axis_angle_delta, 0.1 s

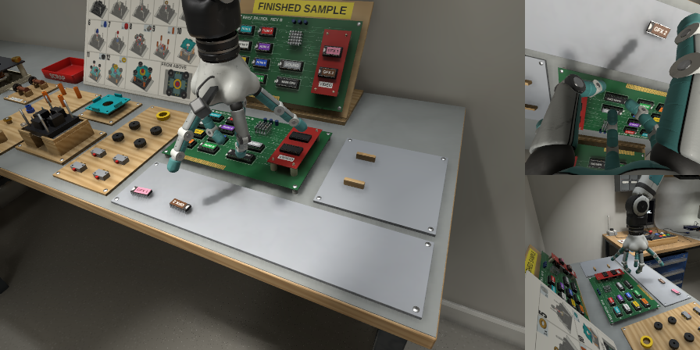R 544 155 78, 1 0 -100, 33 94 0, 43, tips 0 -29 146, 111 -36 131, 17 24 147, -18 25 147, -111 -36 131. Camera 269 -257 406, 48 60 -64, 74 -67 -7

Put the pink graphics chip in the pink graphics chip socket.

position: -5.5 3.0 0.0; rotation: 0.02 0.02 -1.00 18.0; gripper: 3.1; thumb: 0.0 0.5 0.0; index: 0.2 -0.1 -0.2; middle: -0.3 -0.4 0.0; ring: 0.3 -0.5 0.0; little: -0.1 0.0 -0.1
